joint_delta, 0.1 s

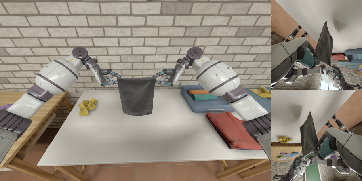R joints 76 42 -41 87 -57 99 -31, 692 -124 1193, -7 100 -1, -52 -5 -85, 0, tips 20 47 152, 25 69 154, 9 56 81. L joints 77 41 -44 86 -57 98 -31, 693 107 1193, -9 -100 -2, 53 -6 85, 0, tips 21 -48 152, 24 -70 154, 9 -56 81. Torso joints 516. Base. Head 0 38. Camera 176 0 1502, 79 0 -62, 0 -100 0

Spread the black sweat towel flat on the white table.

R497488492464566519581500t502503499i500498499m500500500 L495489494465564518575500t501498500i500502499m500500500 B500500500
